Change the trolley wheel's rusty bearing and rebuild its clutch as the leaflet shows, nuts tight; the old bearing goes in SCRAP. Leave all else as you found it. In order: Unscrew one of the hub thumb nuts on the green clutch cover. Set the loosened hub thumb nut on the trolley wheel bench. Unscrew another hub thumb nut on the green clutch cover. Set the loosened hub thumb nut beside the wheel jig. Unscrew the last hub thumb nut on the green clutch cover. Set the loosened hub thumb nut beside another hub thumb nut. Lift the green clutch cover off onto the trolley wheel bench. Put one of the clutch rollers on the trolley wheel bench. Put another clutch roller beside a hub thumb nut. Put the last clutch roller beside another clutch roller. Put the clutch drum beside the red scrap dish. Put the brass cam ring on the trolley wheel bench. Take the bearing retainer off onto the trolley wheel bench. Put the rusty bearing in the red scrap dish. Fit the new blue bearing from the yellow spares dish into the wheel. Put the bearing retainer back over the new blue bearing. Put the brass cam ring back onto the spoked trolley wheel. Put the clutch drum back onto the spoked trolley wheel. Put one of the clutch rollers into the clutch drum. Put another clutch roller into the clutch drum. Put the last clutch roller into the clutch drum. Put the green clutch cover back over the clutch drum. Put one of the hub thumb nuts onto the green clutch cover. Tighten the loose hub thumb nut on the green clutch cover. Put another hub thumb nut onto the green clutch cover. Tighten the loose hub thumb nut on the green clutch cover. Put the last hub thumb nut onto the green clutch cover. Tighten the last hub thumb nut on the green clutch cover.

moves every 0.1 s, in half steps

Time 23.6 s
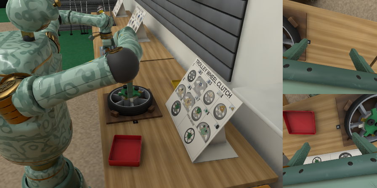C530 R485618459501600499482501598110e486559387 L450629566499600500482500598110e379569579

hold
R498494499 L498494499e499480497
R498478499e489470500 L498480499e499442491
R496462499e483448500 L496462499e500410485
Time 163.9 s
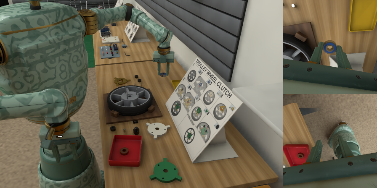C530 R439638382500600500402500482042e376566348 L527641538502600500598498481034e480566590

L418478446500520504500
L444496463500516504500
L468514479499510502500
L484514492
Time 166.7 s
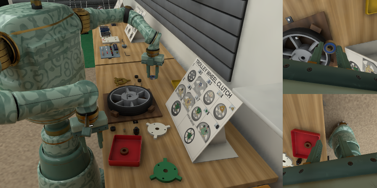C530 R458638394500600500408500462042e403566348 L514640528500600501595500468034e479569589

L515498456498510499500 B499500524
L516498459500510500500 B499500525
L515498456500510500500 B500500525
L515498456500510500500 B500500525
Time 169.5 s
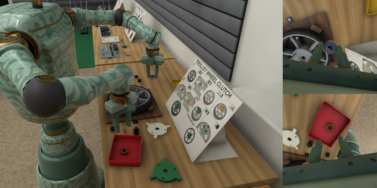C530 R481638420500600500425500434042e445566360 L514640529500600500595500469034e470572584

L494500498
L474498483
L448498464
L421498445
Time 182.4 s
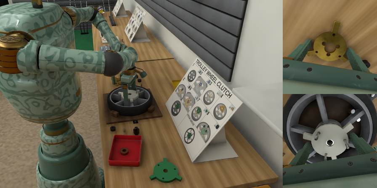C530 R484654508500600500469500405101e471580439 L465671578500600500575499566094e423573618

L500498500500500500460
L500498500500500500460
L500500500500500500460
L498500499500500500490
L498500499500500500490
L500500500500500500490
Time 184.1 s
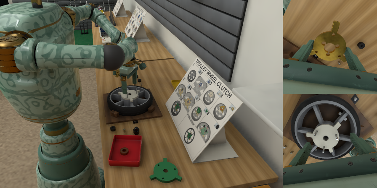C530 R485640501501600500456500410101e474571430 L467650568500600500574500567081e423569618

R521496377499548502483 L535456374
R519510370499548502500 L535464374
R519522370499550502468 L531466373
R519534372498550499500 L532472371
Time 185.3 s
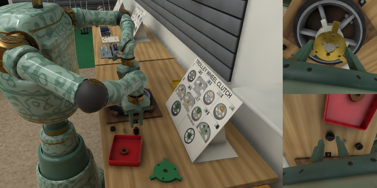C530 R493657449500600500407500464028e464581385 L484644508500600500574500567081e474572578

R498498499
hold
hold
hold
hold
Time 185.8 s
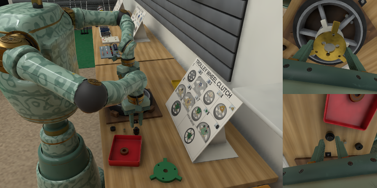C530 R493657448500600500407500463028e464581385 L484644508500600500574500567081e474572578

L500502500
L500506500
L500508500
L498506499
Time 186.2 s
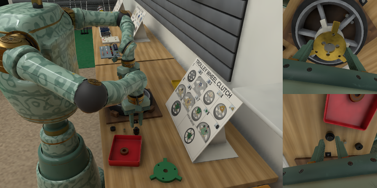C530 R493657448500600500407500463028e464581385 L484646508500600500574500567081e474573578

L498506499
L498508499
hold
hold
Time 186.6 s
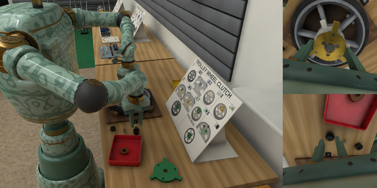C530 R493657448500600500407500463028e464581385 L484647508500600500574500567081e474574577

hold
L500512500
L500526500
L500528500
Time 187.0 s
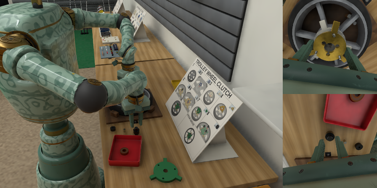C530 R493657448500600500407500463028e464581385 L484651508500600500574500567081e474576577

L499520502
L500510500
L498502499
hold
hold
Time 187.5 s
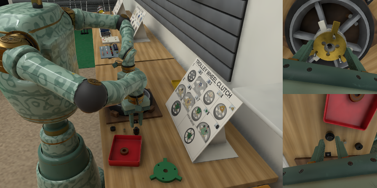C530 R493657448500600500407500463028e464581385 L484653508500600500574500567081e473578577

L498502499500500500511
hold
hold
hold
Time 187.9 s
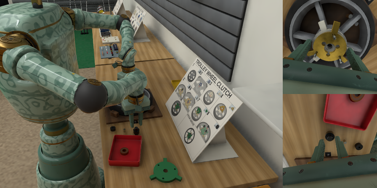C530 R493657448500600500407500463028e464581385 L484654508500600500574500567092e473578577

hold
hold
R500512500
R500524500
R498526499
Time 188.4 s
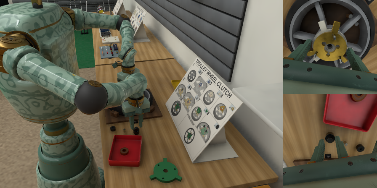C530 R493660448500600500407500463028e464583386 L484654508500600500574500567092e473578577

R498520499
R499510502
hold
hold
R498500499
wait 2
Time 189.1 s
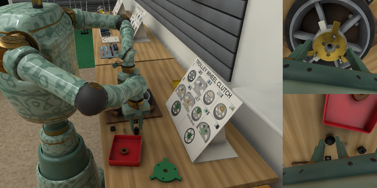C530 R493662449500600500407500463028e463584386 L484654508500600500574500567092e473578577

R500498500498500499472
hold
R500498500500500500500
hold
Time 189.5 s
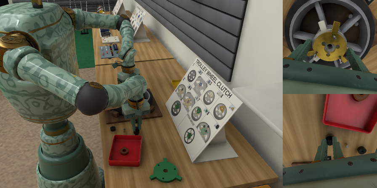C530 R493662449500600500407500463015e464584386 L484654508500600500574500567092e473578577

hold
hold
L499484502
L499470502
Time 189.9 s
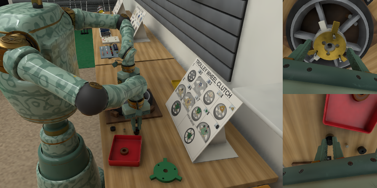C530 R493662448500600500407500463015e463584386 L484651508500600500574500567092e473577577

R497490501 L500460500
R497474501 L500456504
R500438506 L508458533
R498408516 L520462568
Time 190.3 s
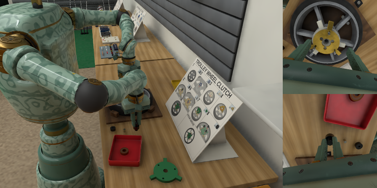C530 R493653449500600500407500463015e464581385 L485643513501600500574500567092e472571580

R493402551 L529478600
R486416585 L533496617500502500479
R483436609 L535512624
R480454621 L536526622502500501463
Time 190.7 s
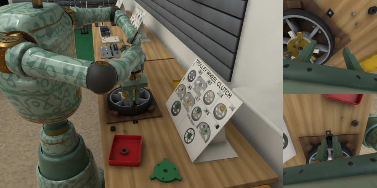C530 R490637468500600499407500463015e470572396 L493643538500600499575500567056e460570598

R478462627 L534542615502500501500
R478468625 L532554605500500500482
R478478627 L525568583
R479490623 L518574557
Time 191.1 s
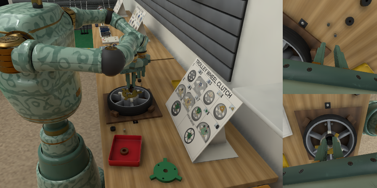C530 R486632492500600499407499463015e475570421 L498653557499600499575501567023e450574605

R482508600503500499500 L510564530
R486524572 L503546510
R492534536 L499522497
R498534510
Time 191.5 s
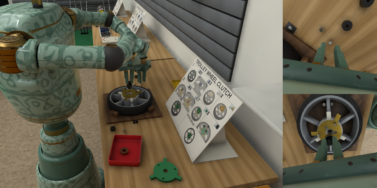C530 R483637508500600499407500463015e473574437 L499664561500600500575500567023e450579604

R501530498
R501520496
R499510497
hold
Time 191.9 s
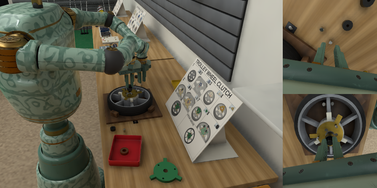C530 R483641508500600500407500463015e473577437 L499664561500600500575500567023e450579604

R498500499
hold
L500500500
hold
R500502500
R500508500
R498512499
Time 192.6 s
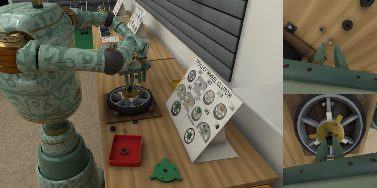C530 R484642508500600500407500463015e472577437 L500664561500600500575500567023e450579604

R498514499
R498514499
R498514499
R500510500
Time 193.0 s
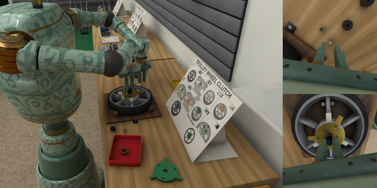C530 R483645508500600500407500463015e472579437 L500664561500600500575500567023e450579604

hold
hold
hold
R498504499
R498510499
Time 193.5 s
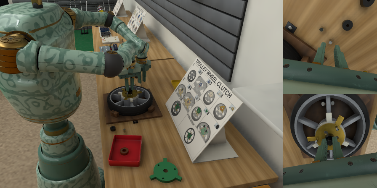C530 R484646508500600500407500463015e472580437 L500664561500600500575500567023e450579604

hold
hold
R500502500500500500510
hold
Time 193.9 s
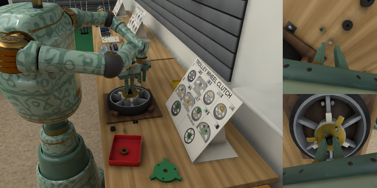C530 R484647508500600500407500463025e472581437 L500664561500600500575500567023e450579604

hold
hold
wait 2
L500510500
L500522500
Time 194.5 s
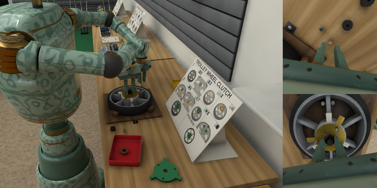C530 R484647508500600500407500463025e472581437 L500665561500600500575500567023e450579604

L498524499
L497518501e507504494
L498510499
hold
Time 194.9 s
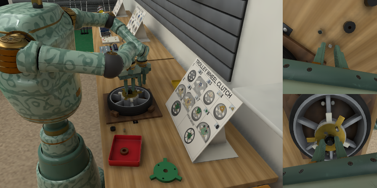C530 R484647508500600500407500463025e472581437 L499669561500600500575500567023e451580603

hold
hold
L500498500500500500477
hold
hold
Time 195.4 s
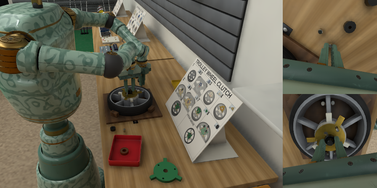C530 R484647508500600500407500463025e472581437 L499669561500600500575500567008e451580603

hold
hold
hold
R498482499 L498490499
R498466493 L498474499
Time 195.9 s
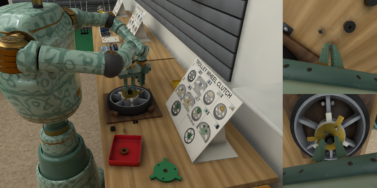C530 R483645508500600500407500463025e472580437 L499668561500600500575500567008e451580603

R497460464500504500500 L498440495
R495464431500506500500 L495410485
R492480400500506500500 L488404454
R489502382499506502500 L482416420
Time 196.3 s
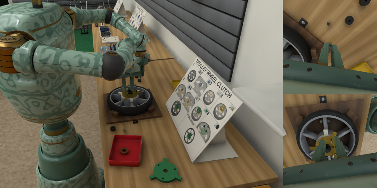C530 R482640492501600500406501467025e474576423 L498650554501600500574500567008e450574605

R489522375499506502500 L479436395
R489534375499508502497 L477454383
R488542379497508501500 L475464378e569480435
R489548388497506501500 L473470378
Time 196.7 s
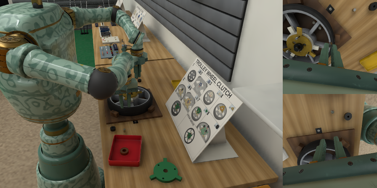C530 R480647466500600500404500472022e470578398 L493640529500600500574500567008e462569595

R490562412500504500500 L473480378500502500500
R491570441500504500500 L476492381
R495560468 L480510404
R499542487 L486526432
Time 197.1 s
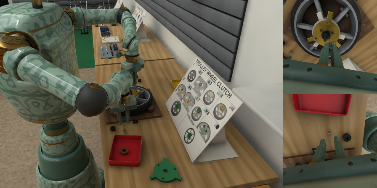C530 R479660455500600500403500474022e463585387 L488640506500600501575500566008e475568577

R498522499 L492534465
L498530488
L500518500
hold
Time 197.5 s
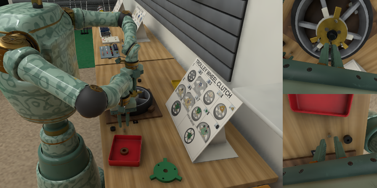C530 R479662455500600500403500474022e463587387 L488646503500600500575500566008e476572572

hold
hold
L500502500
L501508498
L498512499
